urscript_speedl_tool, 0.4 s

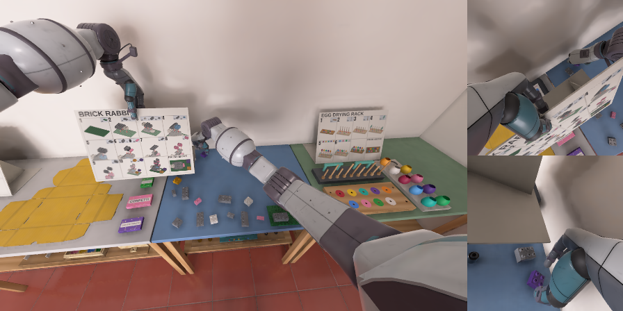R -191 657 743, 10 98 15, -83 0 56, 27, tips 21 25 153, 22 91 155, 9 54 93. L -397 328 583, 5 80 -59, 7 -60 -80, 0, tips 21 -49 152, 30 -67 153, 5 -65 154. Base. Camera 711, 0 69 73, 100 0 0

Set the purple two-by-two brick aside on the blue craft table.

speedl(in_tool([-0.004, 0.007, 0.033, 0.00, 0.00, -0.02]), a=5) # right
rq_move(196) # right
set_thumb([0.000, 0.000, 0.000]) # right
set_index([0.000, 0.000, 0.000]) # right
set_middle([0.000, 0.000, 0.000]) # right
speedl(in_tool([0.000, 0.000, 0.000, 0.00, 0.00, 0.00]), a=5) # left
rq_move(254) # left
set_thumb([0.000, 0.000, 0.000]) # left
set_index([0.000, 0.000, 0.000]) # left
set_middle([0.000, 0.000, 0.000]) # left
set_base([0.000, 0.000, 0.000])
